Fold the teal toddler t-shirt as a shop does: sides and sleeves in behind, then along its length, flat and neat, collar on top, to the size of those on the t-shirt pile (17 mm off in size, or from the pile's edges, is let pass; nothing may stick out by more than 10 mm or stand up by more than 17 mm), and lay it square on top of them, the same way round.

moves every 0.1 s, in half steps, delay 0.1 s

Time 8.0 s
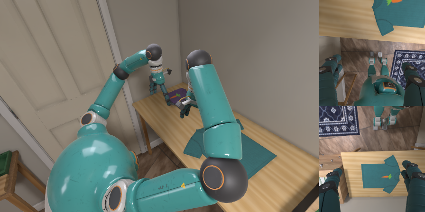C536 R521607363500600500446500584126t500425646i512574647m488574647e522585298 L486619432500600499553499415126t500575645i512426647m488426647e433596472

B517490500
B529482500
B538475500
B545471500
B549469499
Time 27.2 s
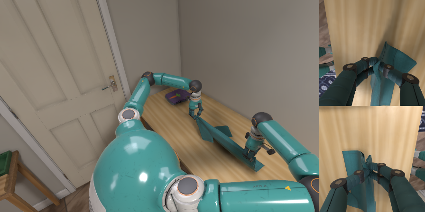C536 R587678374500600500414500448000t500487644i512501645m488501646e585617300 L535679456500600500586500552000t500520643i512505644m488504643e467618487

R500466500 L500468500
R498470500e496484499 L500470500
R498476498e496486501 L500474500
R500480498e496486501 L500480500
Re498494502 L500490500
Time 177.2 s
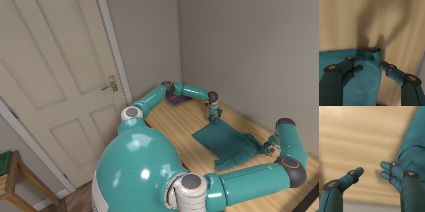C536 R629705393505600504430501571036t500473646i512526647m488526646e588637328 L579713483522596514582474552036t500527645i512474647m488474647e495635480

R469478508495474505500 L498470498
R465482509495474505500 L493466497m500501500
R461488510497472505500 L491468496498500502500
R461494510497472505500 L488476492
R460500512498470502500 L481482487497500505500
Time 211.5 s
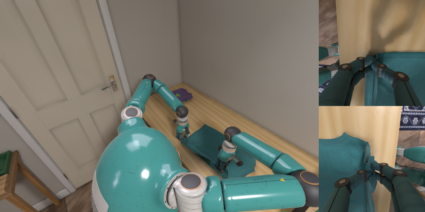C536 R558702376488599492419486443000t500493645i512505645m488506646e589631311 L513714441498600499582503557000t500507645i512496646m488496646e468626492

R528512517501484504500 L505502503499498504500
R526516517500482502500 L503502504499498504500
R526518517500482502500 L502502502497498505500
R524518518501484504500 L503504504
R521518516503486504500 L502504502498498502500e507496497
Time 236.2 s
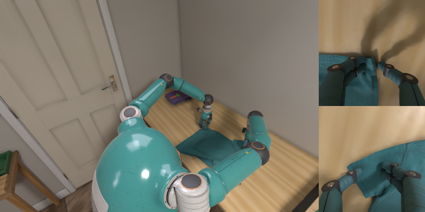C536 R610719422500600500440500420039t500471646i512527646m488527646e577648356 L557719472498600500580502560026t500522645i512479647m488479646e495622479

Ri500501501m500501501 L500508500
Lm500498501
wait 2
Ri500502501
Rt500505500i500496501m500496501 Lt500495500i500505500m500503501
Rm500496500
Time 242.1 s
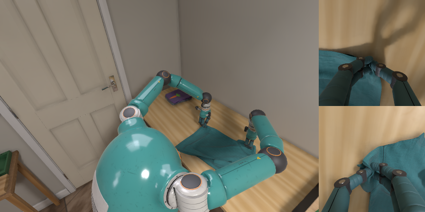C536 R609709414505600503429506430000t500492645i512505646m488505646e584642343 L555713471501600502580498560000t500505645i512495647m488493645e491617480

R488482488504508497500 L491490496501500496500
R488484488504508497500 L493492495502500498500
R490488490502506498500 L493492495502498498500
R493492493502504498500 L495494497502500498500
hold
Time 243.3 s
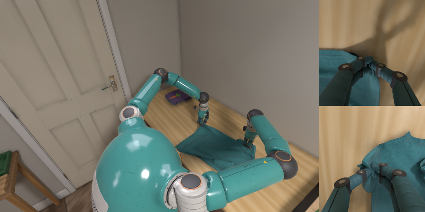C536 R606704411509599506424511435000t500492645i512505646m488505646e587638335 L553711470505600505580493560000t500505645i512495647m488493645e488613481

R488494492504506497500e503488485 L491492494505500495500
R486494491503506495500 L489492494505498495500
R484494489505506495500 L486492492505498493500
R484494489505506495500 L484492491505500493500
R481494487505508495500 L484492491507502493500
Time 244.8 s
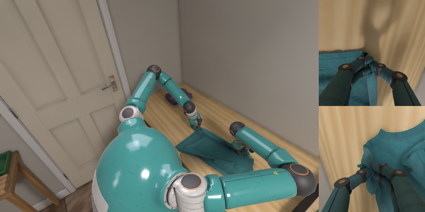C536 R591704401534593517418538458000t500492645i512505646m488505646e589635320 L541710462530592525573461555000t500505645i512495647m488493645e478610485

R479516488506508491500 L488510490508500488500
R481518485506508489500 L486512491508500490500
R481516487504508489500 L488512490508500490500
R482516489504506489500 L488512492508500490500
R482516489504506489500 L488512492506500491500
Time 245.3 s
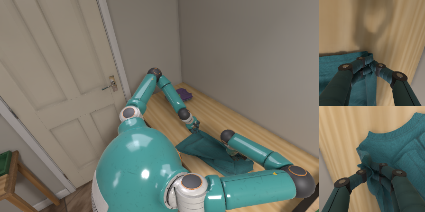C536 R587708398543588518419547465000t500492645i512505646m488504646e589638320 L538712460539587531569450552000t500505645i512495647m488493645e478613486

R484516489502506491500 L490512492506500491500
R486514491503504493500 L493512493506500491500
R486512492503504493500 L493510495505500493500
R487512494503504493500 L493508495505500495500
R489512494503504493500 L493508497503500495500e509510496
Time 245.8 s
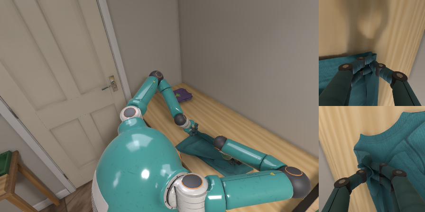C536 R583712395551584519421555471000t500492645i512505646m488504646e589642322 L536715458545582536565442549000t500505645i512495647m488493645e480619487

R493510495 L495506497503500495500t500472481
R497504496502502498500
L500502498
hold
hold
hold
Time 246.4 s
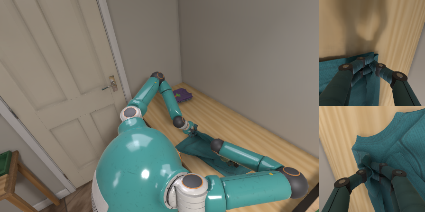C536 R582713394554582519423557473000t500492645i512505646m488504646e589644323 L535716458547580538564440548000t500505645i512497647m488493645e481621486

hold
hold
hold
hold
hold
hold
hold
hold
Li500524486
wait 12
R498500498 L495500497
R495498497 L493500495
R493498495 L491498494
R495498495 L491498494
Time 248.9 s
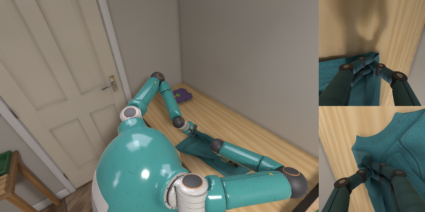C536 R581713394554582519423557473000t500492645i512505646m488504646e589644323 L534716457547580538564440548000t500505645i512497647m488493645e481621487

R495498495 L493500493
R495496497 L493498493
R495496497 L491498494
R495498495 L491498494
R495498495 L493500493
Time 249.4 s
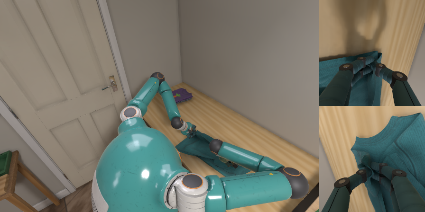C536 R580712393554582519423557473000t500492645i512505646m488504646e589644322 L532716455547580538564440548000t500505645i512497647m488493645e481622487

R495498497 L493500493
R496498499
hold
hold
hold
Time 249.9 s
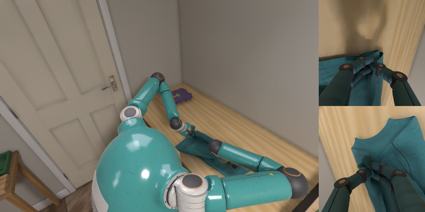C536 R579712392554582519423557473000t500492645i512505646m488504646e589644322 L531716454547580538564440548000t500505645i512497647m488493645e481622487

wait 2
R502500500t500525485i500482490m500481489 Lt500476484i500520488m500518491
R504500501t500510493i500495496m500495495 Lt500492493i500505495m500505496
Rt500492499i500511500m500511499 Lt500511499i500488499m500490500
R502500502t500485501i500517501m500517501 Lt500518501i500481500m500485501
R502498502t500483502i500518502m500519502 L500498500t500520502i500480501m500483503
Rt500488501i500512501m500512501 Lt500513502i500487501m500490502
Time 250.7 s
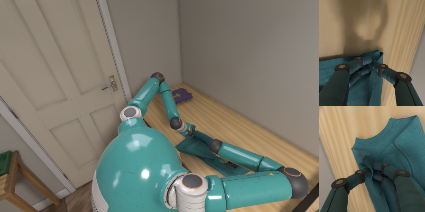C536 R579712392554582519423557473008t500487644i512512645m488512645e589644322 L531716454547580538564440548007t500512644i512489645m488487645e481622487

R500498500t500496500i500504500m500505500 Lt500505501i500495501m500496501
R500498500m500501500 L500498500t500500501
Rm500499500 Lt500499500i500501500
R500496500 L500498500
R496492499 L495494497
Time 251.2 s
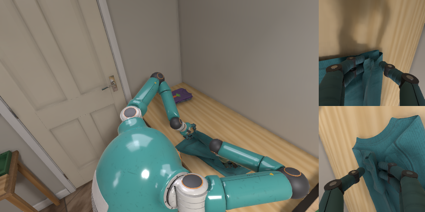C536 R580711392554582519423557473029t500476645i512523646m488523646e589644322 L531715454547580538564440548029t500524646i512477647m488478647e481622487

R491488498 L493490495e500490498
R491488496 L493490495e498488500
R491488496 L493490493e500494498
R491488494 L493490493e498496500
R491486496 L495488495e498488500
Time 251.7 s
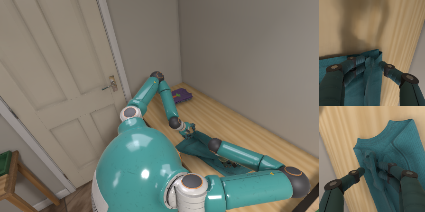C536 R577708391554582519423557473029t500476645i512522646m488522646e589641322 L529712453547580538564440548028t500523646i512478647m488478647e480620487

R493486495497500505500 L494484499495500507500
R493480495496500509500 L496478501490500512500
R495478493496500511500 L498476500489500514500
R495480493496500511500 L500474498489500514500
R495480493496500511500 L500474498491500516500
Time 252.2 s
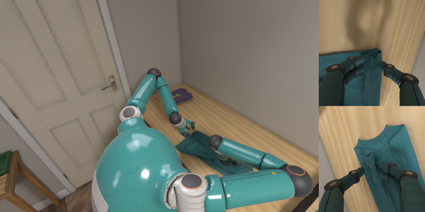C536 R576704390549585517420552472029t500476645i512522646m488522646e589638321 L528708453541585533568447551028t500523646i512478647m488478647e476613487

R495480493496500511500 L498474498491500516500
R497480494496500511500 L498474500489500514500e478466494
R497482494496500509500 L498476500488500512500
R497488496499500506500 L500486498493500507500
hold
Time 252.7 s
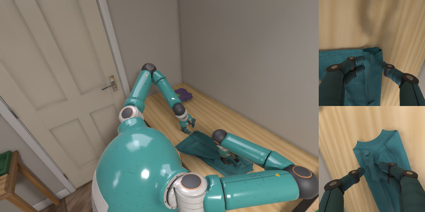C536 R574699388541590514415543470029t500476645i512522646m488522646e589634318 L527701452529593524574462556028t500523646i512478647m488478647e470605486

hold
hold
R502500502498498502500t500495500i500505500m500505500 L498500498498500502500
R509500502497496505500t500490500i500511500m500511500 L493500495497498505500
R513500504497496507500t500490500i500510500 L491500494495498505500
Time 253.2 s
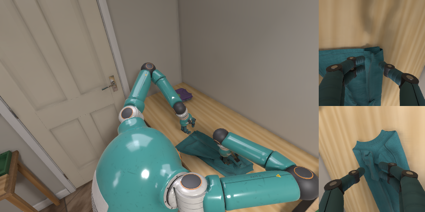C536 R574698388538591514414541469033t500474645i512524646m488524646e589633316 L526700451527594522575465557028t500523646i512478647m488478647e470604486

R515500505498496509500 L490500492493498507500
R517502505496494509500 L488500490493496507500
R519504504494492511500 L488500488493496507500
R522504506494492513500 L486502489492498510500
R522504506494492513500 L486502489492498510500
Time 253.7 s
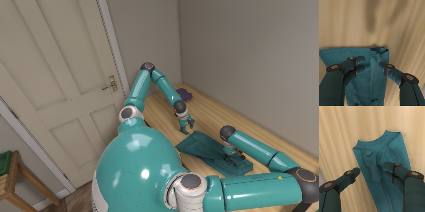C536 R578699389530595512413533463050t500466645i512533646m488533646e589633314 L523700449521596518575472560028t500523646i512478647m488478647e469604486

R522508508494492513500 L483504487490496510500
R524508508494490513500 L481506485490496512500e502496498
R522510510493490516500e501498504 L481506485490496512500
R522510510493490516500 L480504483490496512500
R524512510494490513500 L479504484490496512500
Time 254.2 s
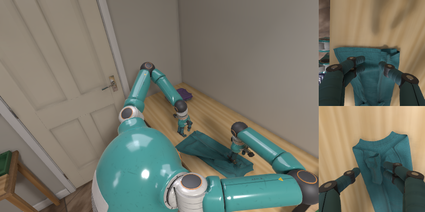C536 R584701391514599508413516453050t500466645i512533646m488533646e589633315 L518702444510599508575487565028t500523646i512478647m488478647e469603485

R524518510492490512500 L479506484492496510500
R525524512492490512500 L478508482493494507500
R523530512494490509500 L476512480495494505500
R516532507495492507500 L475514478497494505500
R509532504495492507500 L478516480498494502500
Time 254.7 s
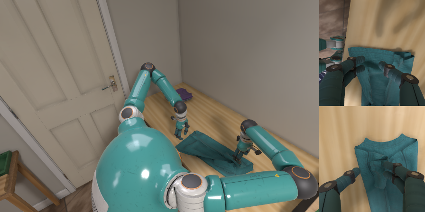C536 R590707394503600502417503444050t500466645i512533646m488533646e589638320 L512704439502600502572497569028t500523646i512478647m488478647e470605486

R500530498497494505500 L478518482498494502500
R491526494 L480518483497496505500
R488522492500498500500 L483518485497496505500e517506495
R488520492 L486518489498496502500
R491516496 L490518492
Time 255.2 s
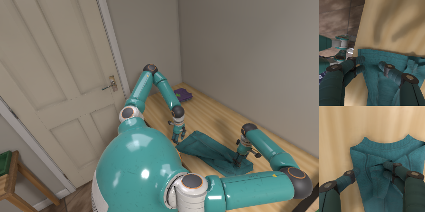C536 R589714393500600500419499441050t500466645i512533646m488533646e589641321 L507708435499600500569501572028t500523646i512478647m488478647e473607486

R495514497 L493520493498498500500
R498512498 L495520497
R498510498 L495518497
R500506500 L497514496
R500506500 L500512498
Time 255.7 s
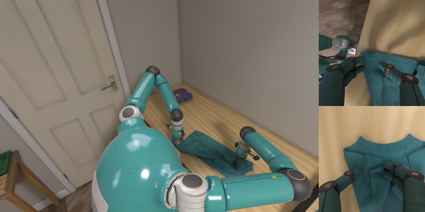C536 R588718393500600500419500441049t500466645i512533646m488532646e589643320 L504714433498600499568502574028t500523646i512478647m488478647e476611486

Rm500501501 L500508500
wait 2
Rm500502501
hold
L502506502
L503510504
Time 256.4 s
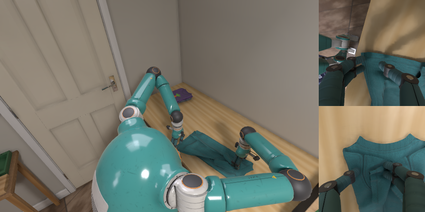C536 R588718393499600500419499441050t500466645i512533646m488532646e589643320 L504715433498600499568502573028t500523646i512478647m488478647e477612486

L503512504
L502512502
Ri500501500 L502512502
Rm500503501 L500510502
L500508500
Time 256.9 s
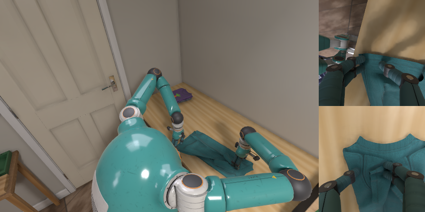C536 R588718393499600500419499441050t500466645i512533646m488532646e589643320 L505718433498600499568502574028t500523646i512478647m488478647e478614486

L500508500
Ri500501500 L500508500
Ri500501501 L500510500e509500496
Le511500496
hold
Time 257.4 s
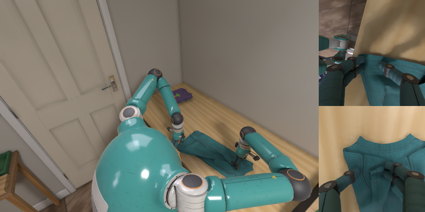C536 R588718393499600500419499441050t500466645i512533646m488533646e589643320 L505720433499600499568501573028t500523645i512478646m488478646e479615486

hold
Li500500501
Lt500496500i500503500m500504500
Rm500503502 Li500504500
Lt500495500
Ri500500499 Lt500496500i500504500m500504500
Rm500504501 Lt500496501i500504501m500504501
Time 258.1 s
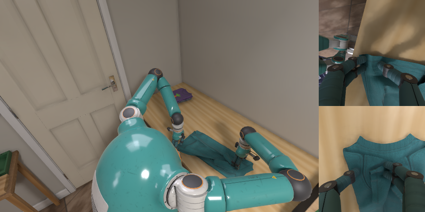C536 R588718393499600500419499441050t500466645i512533647m488533647e589643320 L505720433499600500568501573021t500520645i512481646m488481646e479614486

Lt500496501
Lt500496501i500503501m500504501
L500510502500500502500t500495500i500504500m500505500
Lt500494500i500505500m500505500
Rm500504500 Lt500494500m500505500
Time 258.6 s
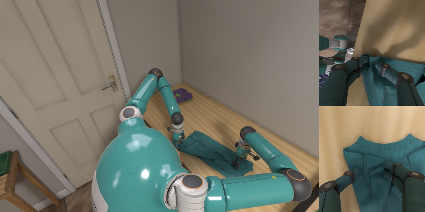C536 R588718393499600500419499441050t500466645i512533646m488533647e589643320 L505720433498600500568501573012t500515646i512486646m488486646e480614486

Lt500495500i500504500m500504500
Lt500498500i500504500m500504500
Lt500501500i500504500m500504500
Li500504500m500504500
Li500504500m500504500
Li500504500m500504500
Rm500504501 Li500504500m500504500
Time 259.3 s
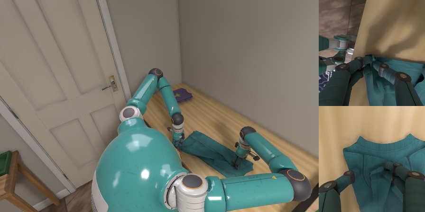C536 R588718393499600500419499441050t500466645i512533646m488533646e589643320 L505720433498600500568501573001t500512645i512493646m488494646e480614485

Li500504500m500499500
Li500505500m500499500
Lt500494497i500504498m500504498
Lt500483492i500512494m500513494
Lt500473485i500519489m500521489
Lt500471483i500521488m500523488
L498508502t500472483
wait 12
L498502502498500502500
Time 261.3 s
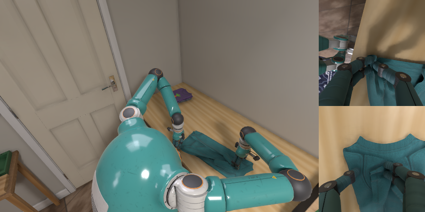C536 R588718393499600500419499441050t500466645i512533646m488533646e589643320 L505720433498600500568501573000t500510644i512496645m488496645e480614486

Rm500504501 L499496504
Rm500504501 L501490506497502505500
Ri500500501m500504502 L503482506495504507500
L505478507495504507500
L503478507495504507500
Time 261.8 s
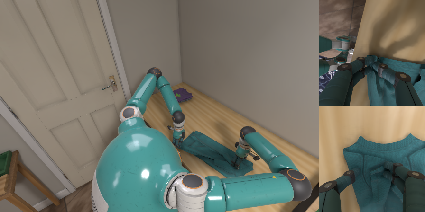C536 R588718393499600500419499441050t500466645i512533646m488533647e589643320 L505718434495600497569505572000t500510644i512496645m488496645e478612486

Ri500499500 L506478509496504509500
L508478511494504509500
L511478512494504509500
L511480514494506509500
Rm500504500 L513482514494506509500
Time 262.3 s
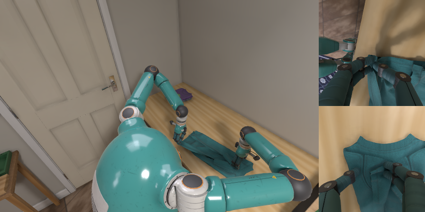C536 R588717393499600500419499441050t500466645i512533647m488533647e589643320 L507711437487599493571515569000t500509644i512496645m488496646e474609486

L515482513494506509500
L515484513494506509500e504496497
L514488511493504507500e504494497
L512492510495502505500
L508494509497502505500
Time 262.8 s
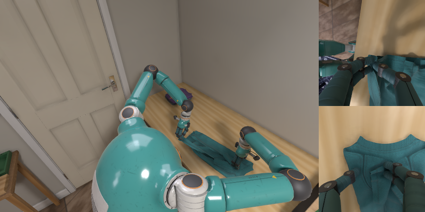C536 R588718393499600500419499441050t500466645i512533647m488534647e589643320 L510706440479597487573525564000t500509644i512496645m488496646e473608486

L505496505
hold
Rm500503501
hold
hold
L500506500498502502500
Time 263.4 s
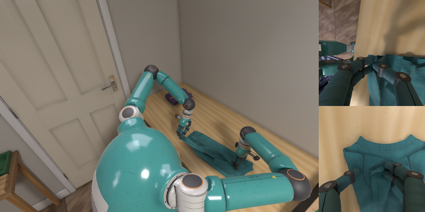C536 R588718393499600500419499441050t500466645i512533647m488533646e589643320 L512706441476596486573527563000t500509644i512496645m488496646e474608486

Ri500500499 L500512502499502504500
L500518502497500505500
L500520502495500505500
L500518502495502507500
L500516502496502509500
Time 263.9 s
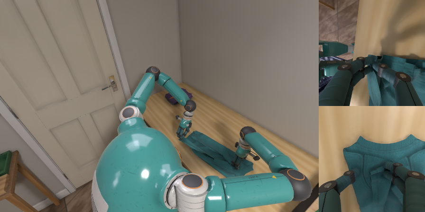C536 R588718393499600500419499441050t500466645i512533646m488533646e589643320 L511710442472594483572533561000t500509644i512496645m488496646e477612486

Ri500500501 L502516502494502509500
L505512505494500509500
L509510506494500511500
L512508508492500512500
L512510510492500512500
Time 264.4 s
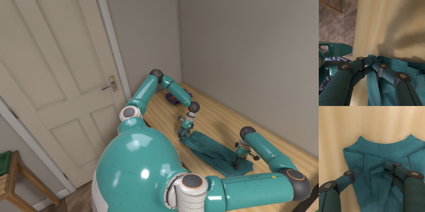C536 R588718393499600500419499441050t500466645i512533647m488533647e589643320 L513713442463590478569542558000t500509644i512496645m488496646e480616486

L512510510494500509500
L512508508494500509500
L511508506494500509500
L509508506496500509500
L507508507495500507500
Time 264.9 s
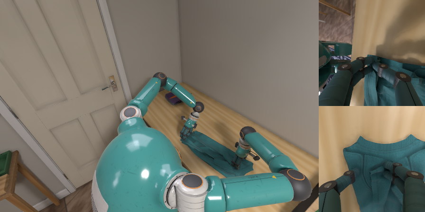C536 R588718393499600500419499441050t500466645i512533647m488533647e589643320 L515715445455585472565553555000t500509644i512496645m488496646e485621485

L507506505497500507500
L505506505497500505500
L505502503498500502500
hold
hold
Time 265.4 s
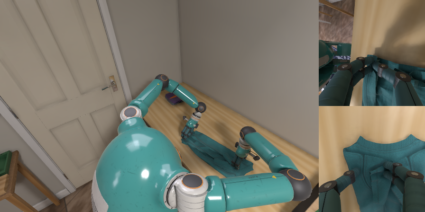C536 R588718393499600500419499441050t500466645i512533647m488533647e589643320 L517716446451582470562557554000t500509644i512496645m488496646e488625484

hold
L502502502
Ri500500499 L505502503
L505500505
L505500505
L507500503
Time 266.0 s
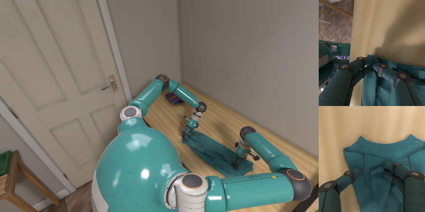C536 R588718393499600500419499441050t500466645i512533646m488533647e589643320 L518716447451582470562557554000t500509644i512496645m488496646e488625483

Ri500500501 L507500503
Rm500503501
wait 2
Lt500477486i500517490m500517490
Lt500491494i500503496m500503496
Lt500508500i500487500m500487500
Lt500515501i500481501m500481501
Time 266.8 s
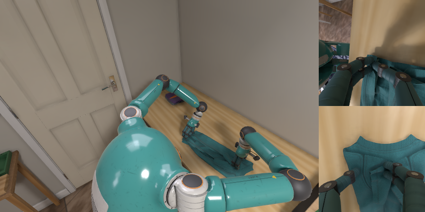C536 R588718393499600500419499441050t500466645i512533647m488533647e589643320 L519716447451582470562557554000t500509644i512495645m488495645e489625483

Lt500518503i500480503m500480502
Lt500511502i500488502m500488502
Lt500504501i500496501m500496501
hold
Lm500501500
L500498502
hold
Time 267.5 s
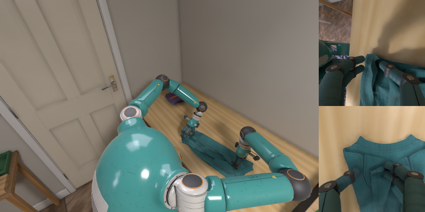C536 R588718393499600500419499441050t500466645i512533647m488533647e589643320 L519716447451582470562557554031t500525646i512477647m488477647e489625483

Ri500500499
hold
L500498500
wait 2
R500500498i500500501m500502502 L502496500
R500494498 L505492503
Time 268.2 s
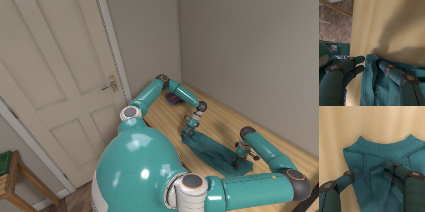C536 R588718393499600500419499441050t500466645i512533646m488533647e589643320 L519716447451582470562557554031t500525646i512477647m488477647e488625483

R500490500 L507490505
R500486500m500502500 L509490504
R500484500 L509490504
R500484500m500499499 L507488505
R500482502 L505484505503500495500
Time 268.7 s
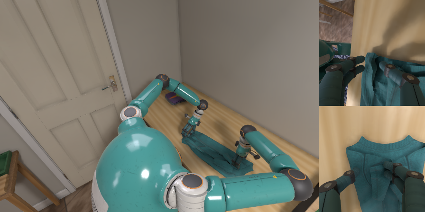C536 R588714393500600500419500441051t500466645i512533647m488535648e589641320 L521713448451582470562557554031t500525646i512477647m488477647e488623483

R499474504m500498499 L503478504508500486500
R497470505 L500474502511500482500
R497468505e500478502 L500472502514500479500
R497470505 L500474502514500479500e471458506
R497470505 L500472502512500479500e466458503
